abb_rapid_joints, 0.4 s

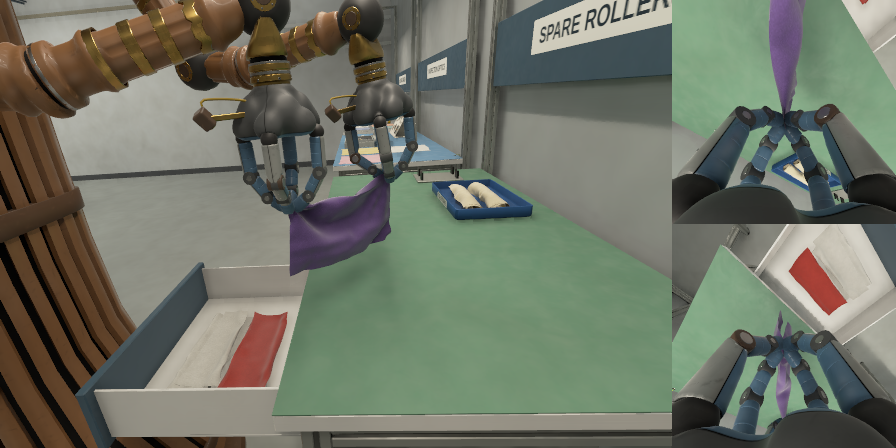R joints -17 3 -4 103 0 -105 -68, 537 -76 1029, 2 0 -100, 3 100 0, 3, tips 0 -12 175, 10 -1 174, 2 11 175, -13 -1 176. L joints 11 23 -36 82 9 -92 24, 711 88 1031, 16 1 -99, -99 2 -16, 3, tips 0 14 175, 13 -1 175, 0 -8 173, -10 1 174. Torso joints 700. Base. Camera 660 -610 1186, -9 93 -34, 100 7 -7
T_ROB_R: MoveAbsJ [-16.6,3.4,-4.0,103.4,-0.5,-105.4,-68.0], vmax, fine, tool0;
T_ROB_R: g_MoveTo 3.0;
T_ROB_R: Set_thumb [0.0,-11.7,175.4];
T_ROB_R: Set_index [9.9,-1.3,173.7];
T_ROB_R: Set_middle [1.7,10.8,174.8];
T_ROB_R: Set_ring [-13.2,-0.8,176.1];
T_ROB_L: MoveAbsJ [11.0,22.7,-36.3,82.0,9.1,-92.1,24.0], vmax, fine, tool0;
T_ROB_L: g_MoveTo 2.7;
T_ROB_L: Set_thumb [0.0,14.0,175.5];
T_ROB_L: Set_index [12.6,-0.6,175.1];
T_ROB_L: Set_middle [0.4,-8.3,173.4];
T_ROB_L: Set_ring [-10.2,1.2,174.0];
Set_torso [700.0];
Set_base [0.0,0.0,0.0];

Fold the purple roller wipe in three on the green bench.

T_ROB_R: MoveAbsJ [-17.7,6.4,-4.1,101.0,0.4,-104.9,-57.2], vmax, fine, tool0;
T_ROB_R: g_MoveTo 0.0;
T_ROB_R: Set_thumb [0.0,-5.2,171.5];
T_ROB_R: Set_index [1.1,0.2,168.3];
T_ROB_R: Set_middle [-0.3,-1.0,167.8];
T_ROB_R: Set_ring [0.5,-0.3,168.0];
T_ROB_L: MoveAbsJ [9.6,28.2,-37.1,75.6,12.4,-88.2,15.1], vmax, fine, tool0;
T_ROB_L: g_MoveTo 0.4;
T_ROB_L: Set_thumb [0.0,7.4,171.6];
T_ROB_L: Set_index [1.4,-0.5,168.8];
T_ROB_L: Set_middle [-0.5,0.3,168.3];
T_ROB_L: Set_ring [-0.9,-0.4,168.5];
Set_base [0.0,-0.1,0.0];
